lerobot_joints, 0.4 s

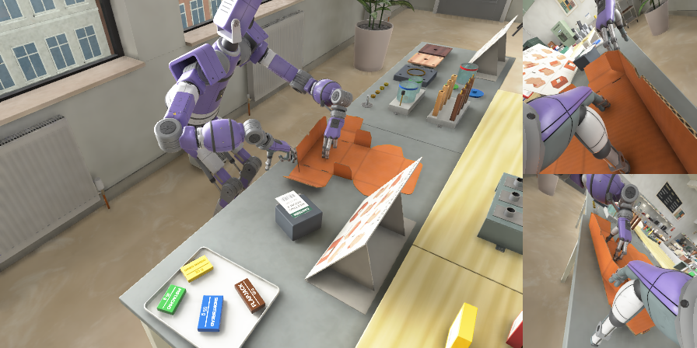R joints 60 71 -38 119 82 -51 -18, 454 -221 55, 3 4 -100, 60 80 5, 96, tips 15 -9 124, 24 102 125, 7 101 126, -10 40 66. L joints 84 19 -47 73 74 -75 -49, 575 15 15, 1 -2 -100, -12 99 -2, 96, tips 16 12 123, 24 -106 124, 7 -105 125, -10 -40 66. Torso joints 324. Base. Camera 969 -1257 925, -39 68 -62, 88 48 -3
{"right_j1.pos": 60.1, "right_j2.pos": 71.1, "right_j3.pos": -37.8, "right_j4.pos": 118.9, "right_j5.pos": 82.2, "right_j6.pos": -51.5, "right_j7.pos": -18.0, "right_grip.pos": 100, "right_thumb_x.pos": 14.9, "right_thumb_y.pos": -9.0, "right_thumb_z.pos": 124.0, "right_index_x.pos": 23.6, "right_index_y.pos": 102.1, "right_index_z.pos": 125.1, "right_middle_x.pos": 6.8, "right_middle_y.pos": 101.2, "right_middle_z.pos": 125.5, "right_ring_x.pos": -10.0, "right_ring_y.pos": 40.3, "right_ring_z.pos": 66.3, "left_j1.pos": 84.0, "left_j2.pos": 18.7, "left_j3.pos": -46.8, "left_j4.pos": 73.0, "left_j5.pos": 74.0, "left_j6.pos": -75.0, "left_j7.pos": -49.2, "left_grip.pos": 100, "left_thumb_x.pos": 15.6, "left_thumb_y.pos": 11.9, "left_thumb_z.pos": 122.6, "left_index_x.pos": 23.9, "left_index_y.pos": -105.8, "left_index_z.pos": 124.3, "left_middle_x.pos": 6.9, "left_middle_y.pos": -105.4, "left_middle_z.pos": 124.6, "left_ring_x.pos": -9.8, "left_ring_y.pos": -40.4, "left_ring_z.pos": 66.0, "t1.pos": 324.2, "forward.pos": 0.0, "left.pos": 0.0, "turn_left.pos": 0.0}

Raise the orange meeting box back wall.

{"right_j1.pos": 68.3, "right_j2.pos": 60.1, "right_j3.pos": -42.2, "right_j4.pos": 118.1, "right_j5.pos": 68.5, "right_j6.pos": -58.7, "right_j7.pos": -1.9, "right_grip.pos": 100, "right_thumb_x.pos": 14.7, "right_thumb_y.pos": -9.0, "right_thumb_z.pos": 124.1, "right_index_x.pos": 23.6, "right_index_y.pos": 102.0, "right_index_z.pos": 125.1, "right_middle_x.pos": 6.4, "right_middle_y.pos": 102.4, "right_middle_z.pos": 125.3, "right_ring_x.pos": -10.8, "right_ring_y.pos": 40.3, "right_ring_z.pos": 66.2, "left_j1.pos": 84.3, "left_j2.pos": 18.3, "left_j3.pos": -47.3, "left_j4.pos": 72.2, "left_j5.pos": 73.4, "left_j6.pos": -75.4, "left_j7.pos": -49.0, "left_grip.pos": 100, "left_thumb_x.pos": 14.6, "left_thumb_y.pos": 11.9, "left_thumb_z.pos": 122.6, "left_index_x.pos": 24.2, "left_index_y.pos": -105.9, "left_index_z.pos": 124.0, "left_middle_x.pos": 5.8, "left_middle_y.pos": -106.5, "left_middle_z.pos": 125.2, "left_ring_x.pos": -10.0, "left_ring_y.pos": -40.3, "left_ring_z.pos": 66.3, "t1.pos": 323.4, "forward.pos": 0.0, "left.pos": -0.1, "turn_left.pos": 0.0}
